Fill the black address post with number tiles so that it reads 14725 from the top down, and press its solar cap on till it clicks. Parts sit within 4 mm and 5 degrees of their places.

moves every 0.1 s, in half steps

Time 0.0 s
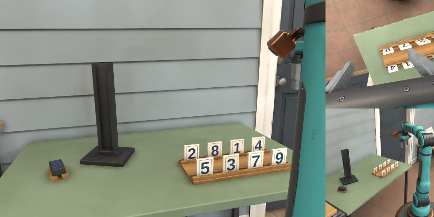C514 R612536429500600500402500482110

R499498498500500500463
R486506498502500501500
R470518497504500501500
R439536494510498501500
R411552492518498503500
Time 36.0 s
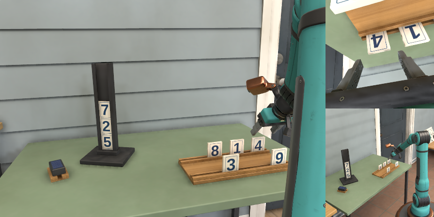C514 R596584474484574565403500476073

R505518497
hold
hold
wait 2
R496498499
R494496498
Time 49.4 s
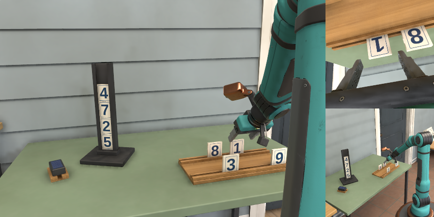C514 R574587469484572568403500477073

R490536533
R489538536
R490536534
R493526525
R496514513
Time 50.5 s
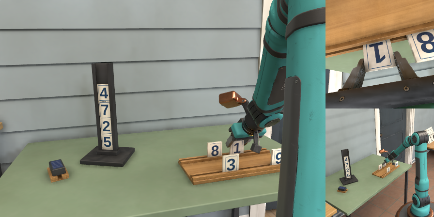C514 R572595477483572567403500476057

R498496499500500500490
R498492499500500500490
R501482498500500500490
R499462498
R494434498
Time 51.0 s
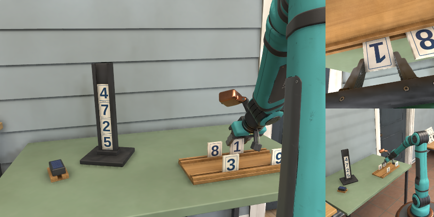C514 R572593477483572567403500476055

R484404499
R468374501502504501500
R452356500502506501500
R435350501502508501500
R425352501500510500500
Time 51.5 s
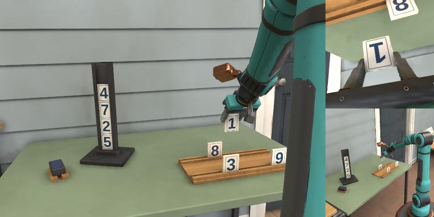C514 R565568477485572568402500479055

R414356501500510500500
R408360502500512500500
R401366502502514501500
R395370502502514501500
R389378502502514501500
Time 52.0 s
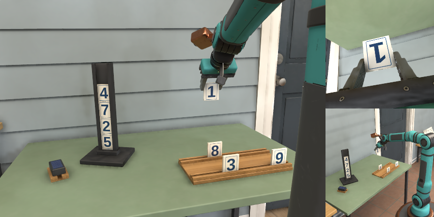C514 R545538478492572569401500488055

R380384502500516500500
R374392502500516500500
R368400502502516501500
R363410503501516502500
R357420503501516502500
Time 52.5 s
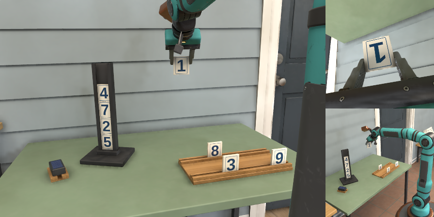C514 R518516479501572569400501500055

R353430504499516502500
R348440505500514500500
R344448504500514500500
R343456503502512501500
R340466504502512501500
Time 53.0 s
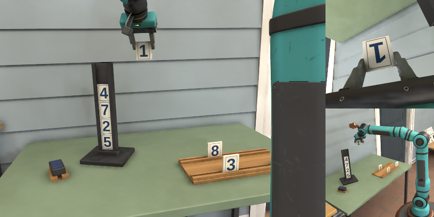C514 R488504481508572569401500511055

R343474503502510501500
R348482505500508500500
R366486502500506500500
R395492502499504502500
R431496500499504502500
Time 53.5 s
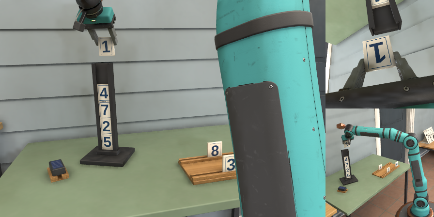C514 R453500482513572568402501518055

R466496500
hold
hold
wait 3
R505496497
hold
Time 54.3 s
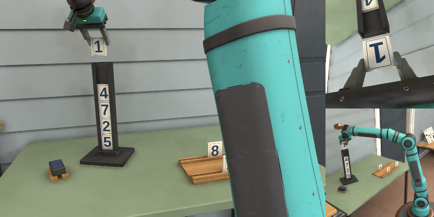C514 R449500482513572568402500519055

hold
R505498497
hold
hold
R503500503
R504504507502500501500
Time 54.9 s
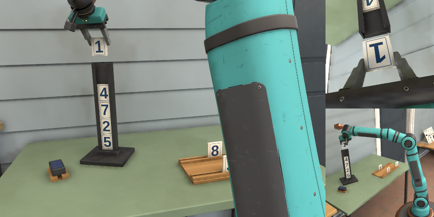C514 R449500482513572568402500519055

R505510512
R505516510
R504518507
R503520503
R504518499
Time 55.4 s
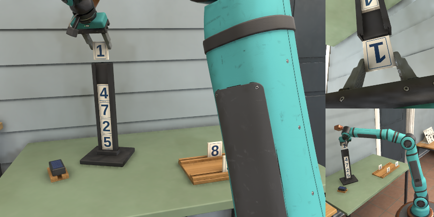C514 R450504485513572569402500519055

R502518499
R502520499
R502522499
R503524497
R503524497
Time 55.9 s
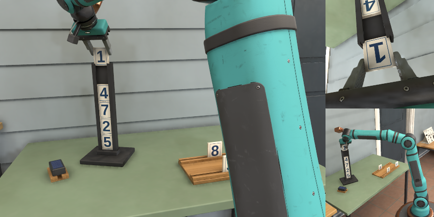C514 R450509485513572569402500519055

R503526497
R502524499500500500500
R502516499
hold
hold
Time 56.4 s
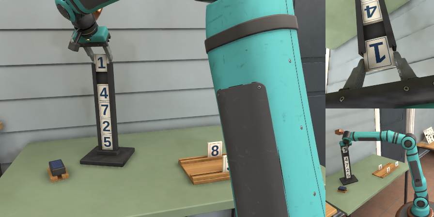C514 R450514485513571569402500519055

hold
R503496497500500500515
hold
hold
hold
R501496496
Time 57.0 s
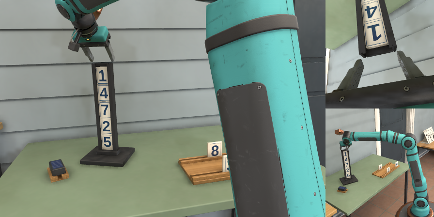C514 R450514484513572569402500519070

R497490482500498500500
R490486464500496500500
R474502432502490501500
R456530410502482501500
R444570402502476501500
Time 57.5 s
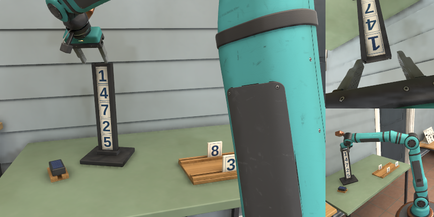C514 R444516473509571570401500512070

R438596406500470500500
R439616419500466500500
R441624426500462500500
R443630433499460502500
R447634438499460502500
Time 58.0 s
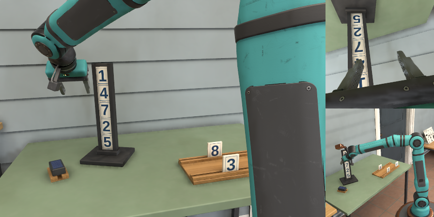C514 R432539458493570571401501489070

R450638445499460502500
R453642448499460502500
R454644451499462502500
R457644454499464502500
R462642459499468502500
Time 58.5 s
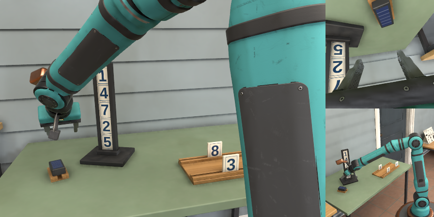C514 R421569447473570566408500462070

R469634466499472502500
R478612475499480502500
R488584484499486502500
R497548491
hold
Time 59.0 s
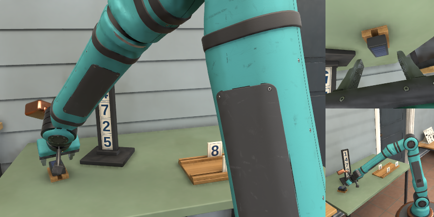C514 R416593442463569562414500449070

hold
hold
hold
R500498500
R500500500500500500496
R496508507
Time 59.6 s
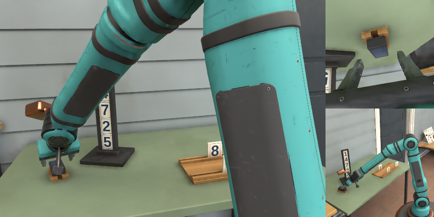C514 R416593442463570561414500448067

R491518516
R485530529
R479536535
R480534534
R484530526
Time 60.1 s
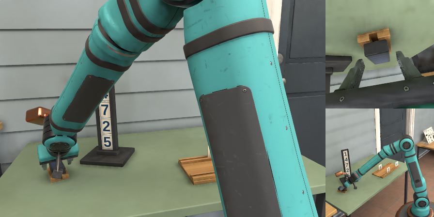C514 R413599448463570561414500448066

R491516516
hold
hold
hold
hold
R502498499500500500460
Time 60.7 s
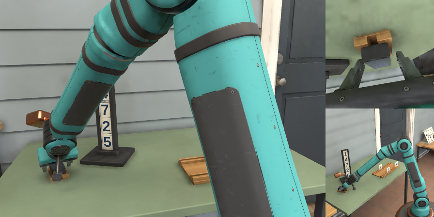C514 R411602450463570561414500448066

R502498499500500500460
R502498499502500501460
R500496500502500501460
R501498498500500500490
R500498500500500500490
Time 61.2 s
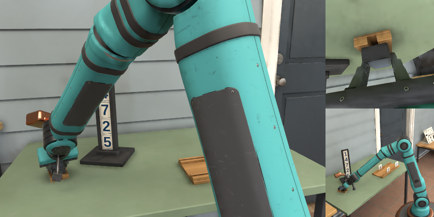C514 R411602450463569562414500448042

R502492499500500500490
R502480499
R502456499
R502428499500498500500
R506402500500494500500
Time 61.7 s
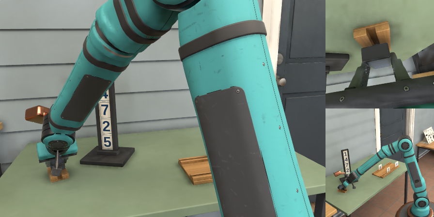C514 R412596450463570562414500448042

R510386501500488500500
R514378502500484500500
R518378501500480500500
R520378502501478502500
R524380503501474502500
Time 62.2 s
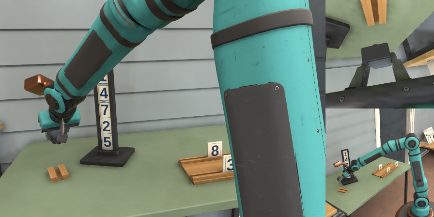C514 R414574450457570557420500440042

R529378507500472500500
R533376508500468500500
R540368512500464500500
R548362514499460502500
R556360521500458500500
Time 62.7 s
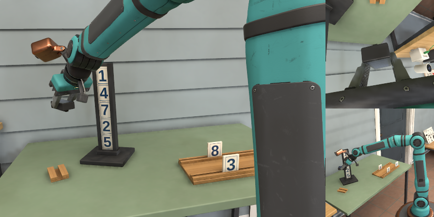C514 R421548452445570546435500424042

R563362527500458500500
R569366535500460500500
R574374545499462502500
R580386561500464500500
R584402575500466500500
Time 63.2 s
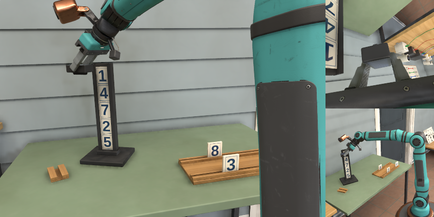C514 R435520460434570528461500408042

R584424588500470500500
R581446593500476500500
R567468585500482500500
R549484567500488500500
R528494538
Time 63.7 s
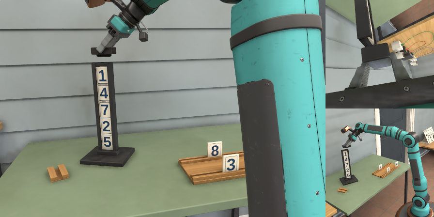C514 R451506478430569514480500402042

R512498516
hold
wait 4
R501498498
hold
hold
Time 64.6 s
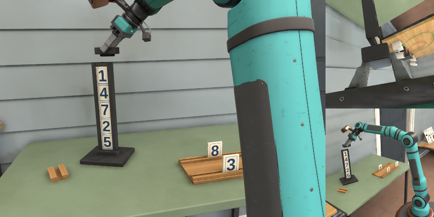C514 R453506481429569513481500402042

R490500499
R480504503
R470512503
R469518505
R477520501
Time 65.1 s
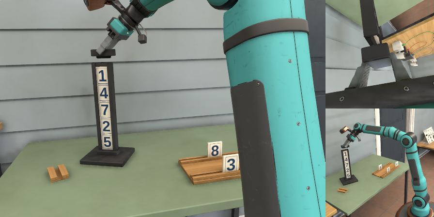C514 R449508482429570513481500402042

R487518500
R499516498
R502516499
R502516499
R502514499501502498500
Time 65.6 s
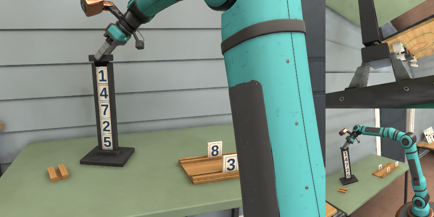C514 R447513483429569513481500402042

R501514498
R499512498
R498514499
R496516499
R496516499
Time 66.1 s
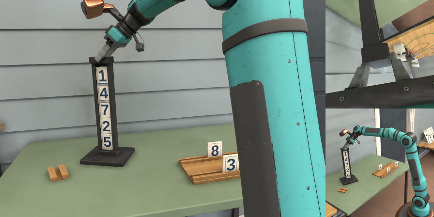C514 R447514483430570514480500402042

R496514499
R498508499
R501500498
R501496498
R501494498
hold
hold
R501496496500500500500
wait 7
R501496498500500500525
hold
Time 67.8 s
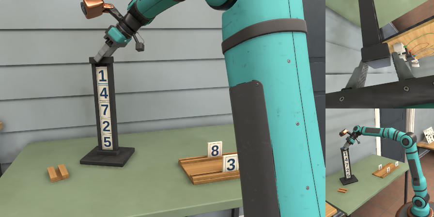C514 R447514482430570514480500402061

hold
R502498499
hold
R510488495
R521474492500498500500
R537456482
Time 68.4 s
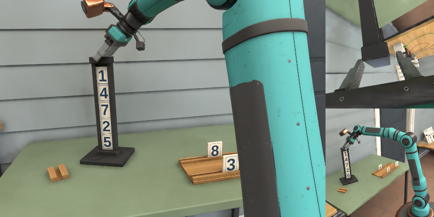C514 R448513482430570514480500402067

R550442471
R557436455
R557434442
R547444439
R533456445
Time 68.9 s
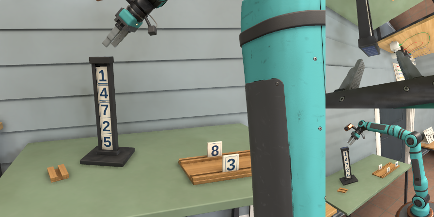C514 R459501474429570514481500402067

R520472462
R511484478
hold
hold
hold
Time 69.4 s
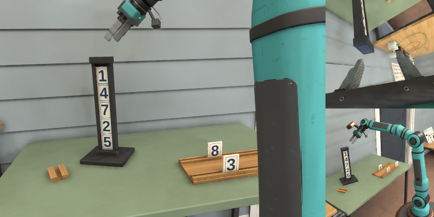C514 R462497468430570513481500402067

hold
hold
hold
hold
hold
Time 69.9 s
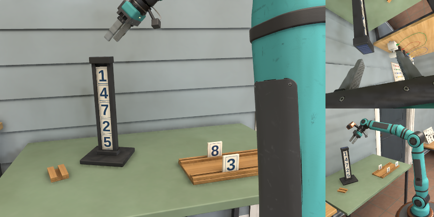C514 R462497468430570513481500402067

done
